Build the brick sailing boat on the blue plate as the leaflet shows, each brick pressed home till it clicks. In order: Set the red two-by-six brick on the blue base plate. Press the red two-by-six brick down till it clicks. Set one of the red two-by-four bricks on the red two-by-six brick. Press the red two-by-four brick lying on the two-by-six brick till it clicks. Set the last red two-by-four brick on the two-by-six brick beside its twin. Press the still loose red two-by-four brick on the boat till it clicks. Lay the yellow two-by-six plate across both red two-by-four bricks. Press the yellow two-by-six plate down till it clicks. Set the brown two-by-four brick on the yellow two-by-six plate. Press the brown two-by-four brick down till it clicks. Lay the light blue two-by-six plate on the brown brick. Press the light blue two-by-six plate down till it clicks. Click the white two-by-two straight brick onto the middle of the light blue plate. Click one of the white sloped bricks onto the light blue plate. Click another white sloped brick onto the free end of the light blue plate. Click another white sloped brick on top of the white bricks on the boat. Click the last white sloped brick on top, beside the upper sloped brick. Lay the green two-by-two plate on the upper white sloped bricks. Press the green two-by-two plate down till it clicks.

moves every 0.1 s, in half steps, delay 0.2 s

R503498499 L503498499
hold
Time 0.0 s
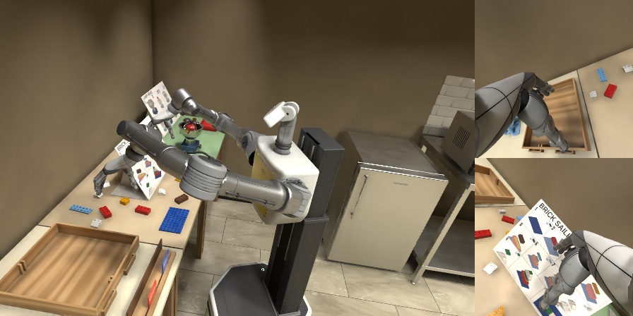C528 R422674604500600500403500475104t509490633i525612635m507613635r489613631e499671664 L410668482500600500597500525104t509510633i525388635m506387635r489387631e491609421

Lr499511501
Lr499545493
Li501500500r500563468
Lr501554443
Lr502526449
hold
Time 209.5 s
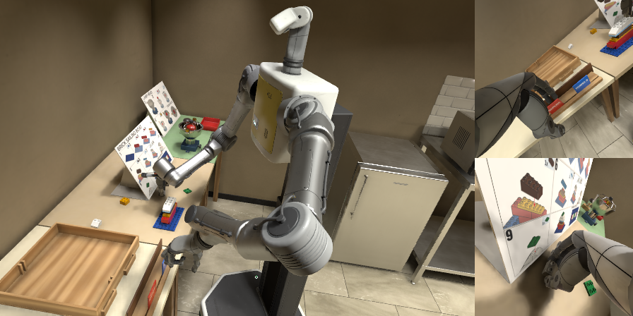C528 R431731569500600501485499599028t515527635i526572636m506571636r489544571e503663596 L479695424500600500598500478058t512486634i525413636m506412635r489456571e538594355

Rt504537485i498481493m499482492r500500497
Rt504535486r500500497
R502498501t504536486i497480493m499481492r500500497
Rt504536486r500500497
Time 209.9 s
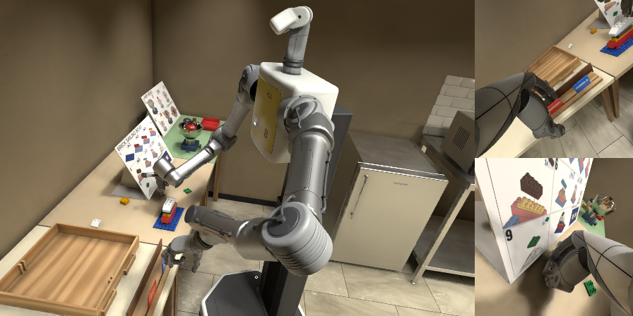C528 R431732570500600501485499599026t515529634i526571635m507571635r489544568e503663596 L479695424500600500598500478058t512486634i525413636m506412635r489456571e538594355

Rt504536485r500500497
Rt504536485r500501497
R502496501t504535487i498481494m499482493r500501497
R503480499500498500500t503534487r500501497e495494511
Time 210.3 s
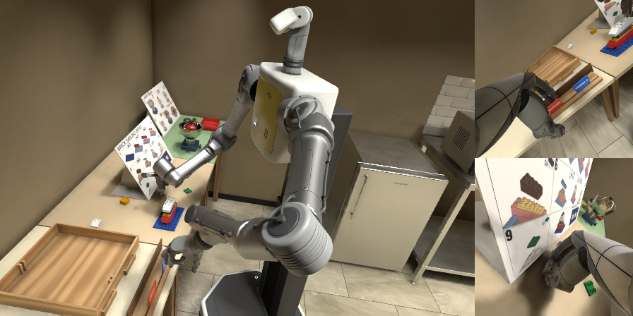C528 R431732570500600501485499599025t515529634i525571635m507570635r489544565e503663596 L479695424500600500598500478058t512486634i525413636m506412635r489456571e538594355

R504460497500494500500t503534487
R506448492500486500500t503533488i498482494m499483493r500501498
R509446482498476499500t503531489i498483495m499484493
R514446473498468499500t503530489i497484494r500501499
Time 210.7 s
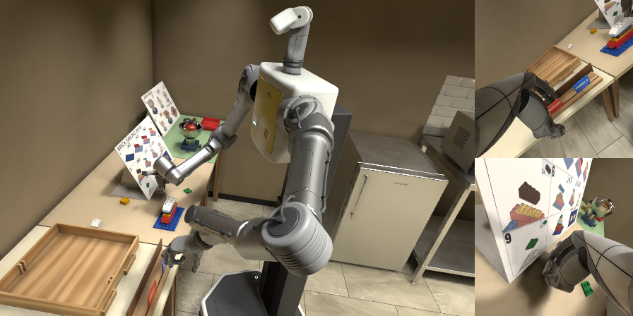C528 R431728569500600501483499599025t515529634i526571636m507570636r489545562e503662598 L479695424500600500598500478058t512486634i525413636m506412635r489456571e538594355

R518450464500464500500t502529490i497485495m500485494
R521454459500464500500t502528491r500501500e493486523
R520456456500462500500t502529490e489486521
R521458455498462499500t502529490e488486519
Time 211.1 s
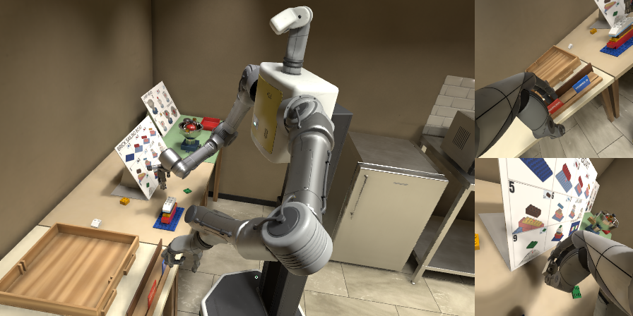C528 R433717564500600500463500593026t515529634i525571635m506570636r489546560e504660603 L479695424500600500598500478058t512486634i525413636m506412635r489456571e538594355

R522460453498462499500t503529490e487488516
R521462455498462499500t503530489i498484495m499485493
R523466455500462500500t503530489m499484493
R521468455500462500500t503530489
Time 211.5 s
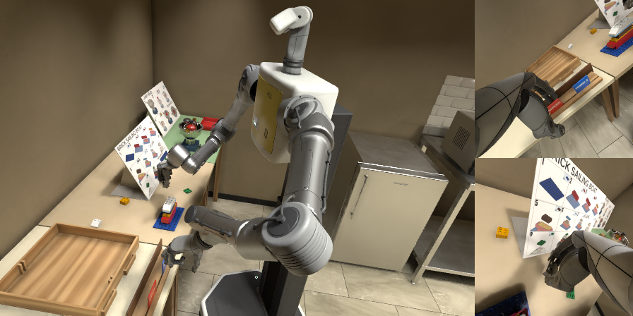C528 R438707553499600500437499578026t515529634i525571635m507570636r489547560e501656608 L479695424500600500598500478058t512486634i525413636m506412635r489456571e538594355

R521472455498462499500t503531489
R521476455498462499500t503531489e479486510
R523478455498462499500t503531489e478486509
R522480457498462499500t503530489e478488507
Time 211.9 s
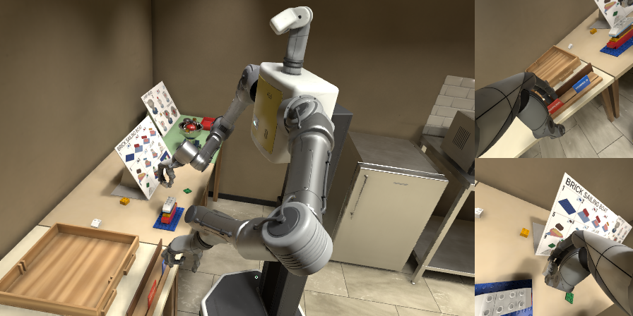C528 R442701545500600500420499561026t515529634i526570635m507570635r489547560e499655609 L479695424500600500598500478058t512486634i525413636m506412635r489456571e538594355

R522484457498462499500t503530489e479488505
R521490459498464499500t503530489
R516496463498466499500t503530489
R514512473498470499500t503530489
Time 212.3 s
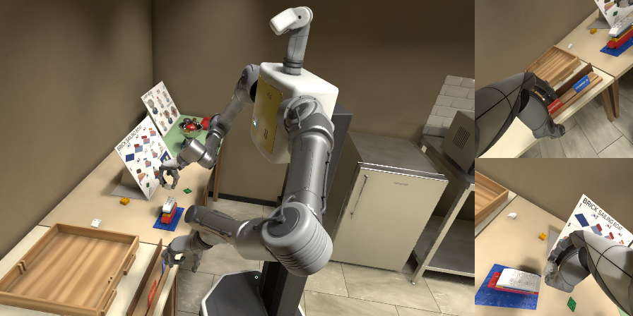C528 R447697534500600500406500533026t515529634i526570635m507570635r489547560e494652611 L479695424500600500598500478058t512486634i525413636m506412635r489456571e538594355

R509526482500474500500t503530489
R507534490498484499500t503530489
R504534497498492499500t503530489
R503522499t503530489
